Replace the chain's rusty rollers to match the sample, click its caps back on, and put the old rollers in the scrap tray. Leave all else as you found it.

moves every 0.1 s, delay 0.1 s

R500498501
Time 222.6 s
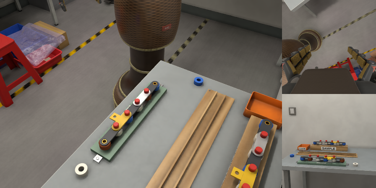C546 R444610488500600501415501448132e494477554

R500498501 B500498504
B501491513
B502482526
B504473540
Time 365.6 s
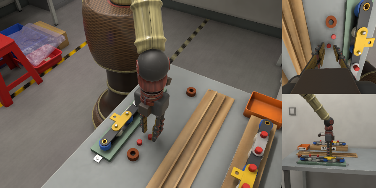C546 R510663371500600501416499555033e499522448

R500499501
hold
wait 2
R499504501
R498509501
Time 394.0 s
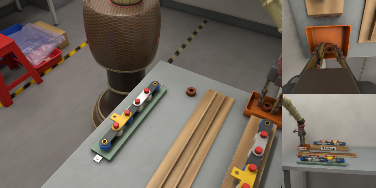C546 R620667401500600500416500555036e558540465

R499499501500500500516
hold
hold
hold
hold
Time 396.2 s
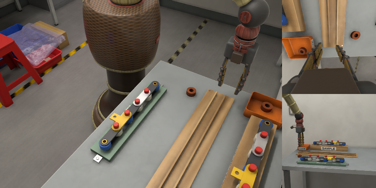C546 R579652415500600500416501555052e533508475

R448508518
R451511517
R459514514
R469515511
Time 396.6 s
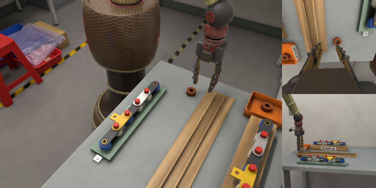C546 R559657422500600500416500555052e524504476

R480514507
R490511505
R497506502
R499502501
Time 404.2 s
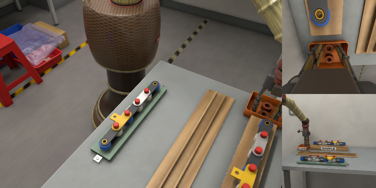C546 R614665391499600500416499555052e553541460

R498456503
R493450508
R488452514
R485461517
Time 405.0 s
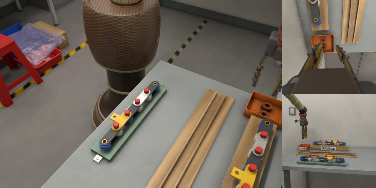C546 R606637399500600500416500555052e545517469

hold
hold
hold
hold
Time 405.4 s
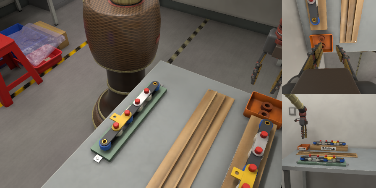C546 R606636399499600500416499555052e545517470

hold
hold
hold
hold
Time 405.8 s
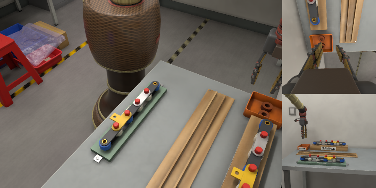C546 R606636399499600500416499555052e545517470

hold
hold
hold
hold
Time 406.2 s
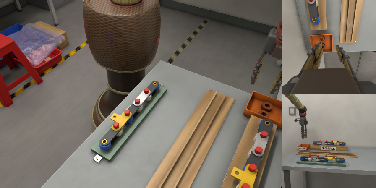C546 R606636399499600500416499555052e545517470

done
